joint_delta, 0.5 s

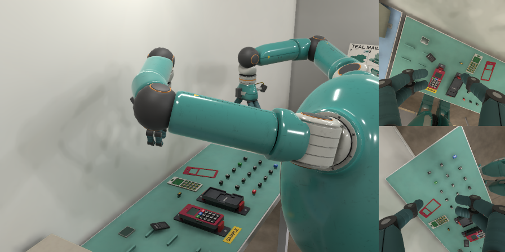R joints 80 79 -61 123 -82 89 91, 377 -249 996, 1 2 -100, -88 47 0, 58, tips 0 -45 144, 12 31 132, -12 31 132. L joints 103 57 -74 97 -80 92 -7, 480 144 1062, 7 3 -100, 35 -94 0, 61, tips 0 46 145, 12 -32 133, -12 -32 133. Torso joints 481. Base. Camera -147 1015 1555, 48 -79 -39, -86 -51 -2

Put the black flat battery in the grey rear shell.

R500500500500500500500474t500518491i500489496m500489496 L441515481568422461664475t500481484i500507497m500507497
